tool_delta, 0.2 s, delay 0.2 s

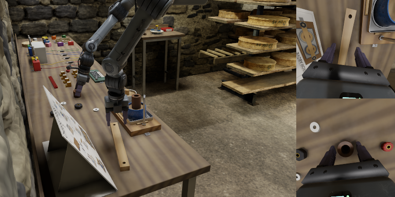R -425 621 1460, -34 93 -10, -29 0 96, 64. L -129 556 984, -4 99 16, 97 0 24, 61. Base. Camera 653, 1 41 91, 100 -1 0

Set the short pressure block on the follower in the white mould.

R500500501500500500456 L500500500 B500500500
